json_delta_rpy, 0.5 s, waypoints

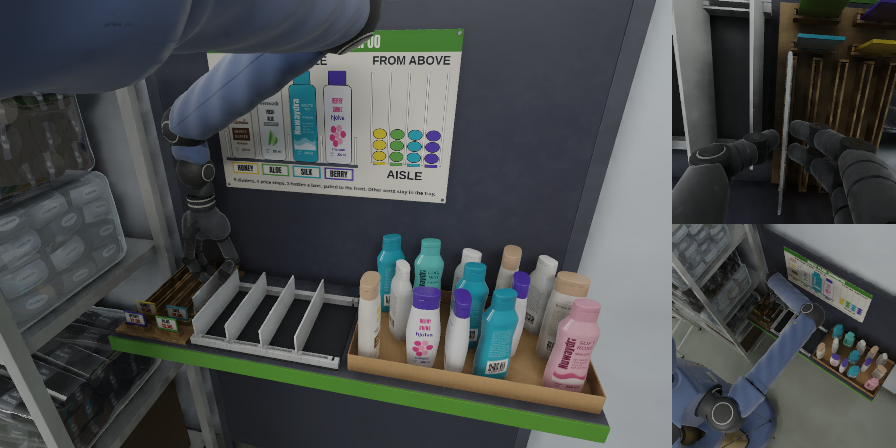R 781 77 68, 0 0 -100, 0 100 0, 10, tips 0 -17 176, 15 16 178, -15 15 178. Base. Camera 59 -416 605, 87 23 -45, 24 -97 -2

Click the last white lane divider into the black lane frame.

{"arm": {"position": {"x": 0.0, "y": 0.2, "z": -0.1}, "grip": 0.00, "thumb": {"thumb_x": 0.0, "thumb_y": 3.1, "thumb_z": 0.2}, "index": {"index_x": 0.0, "index_y": -6.4, "index_z": 0.1}, "middle": {"middle_x": 0.0, "middle_y": -3.8, "middle_z": 0.2}}}
